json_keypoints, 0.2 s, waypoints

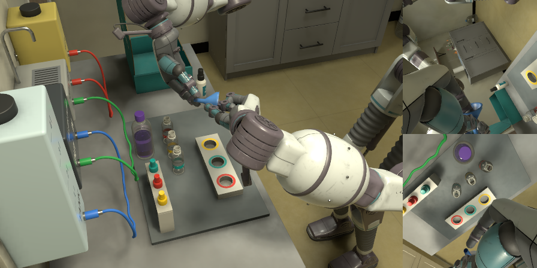R 679 54 274, -35 88 -31, -13 -37 -92, 6, tips 22 40 153, 24 78 155, 9 55 80. L 647 105 270, 48 -82 -30, 87 48 8, 0, tips 21 -51 153, 25 -68 155, 9 -54 80. Base. Camera 890 853 901, -20 -71 -67, -96 29 -2
{"right": {"points": [720.9, -52.2, 311.2, 680.2, 58.5, 285.7, 677.0, 48.9, 262.1], "thumb": [22.2, 40.4, 153.0], "index": [23.7, 78.3, 154.7], "middle": [8.5, 54.8, 80.2]}, "left": {"points": [589.0, 204.2, 305.2, 655.5, 110.1, 270.5, 638.1, 100.4, 268.9], "thumb": [21.3, -51.0, 152.9], "index": [24.6, -67.8, 154.9], "middle": [8.8, -54.4, 79.8]}, "base": [0.0, 0.0, 0.000]}

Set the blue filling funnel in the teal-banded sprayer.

{"right": {"points": [727.8, -68.5, 317.5, 687.8, 44.6, 297.9, 683.0, 30.1, 262.4], "thumb": [21.1, 30.3, 153.0], "index": [22.5, 85.6, 154.7], "middle": [8.5, 52.9, 87.8]}, "left": {"points": [588.7, 204.2, 305.5, 655.5, 110.1, 270.8, 637.7, 100.3, 269.3], "thumb": [22.4, -58.2, 150.1], "index": [25.6, -60.1, 152.4], "middle": [8.8, -54.9, 79.4]}, "base": [-0.1, -0.1, 0.000]}
